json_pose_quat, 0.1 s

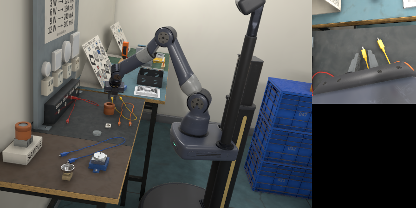R 484 -324 20, 3 -51 -86, -100 -6 -1, 26. Base. Camera 595 1465 704, -19 -91 -36, -98 16 13
{"arm": {"position": [0.484, -0.324, 0.020], "rotation": [0.180, 0.700, -0.663, 0.194], "gripper": 0.026}, "base": [0.000, 0.000, 0.000]}

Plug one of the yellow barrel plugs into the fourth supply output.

{"arm": {"position": [0.483, -0.324, 0.013]}}
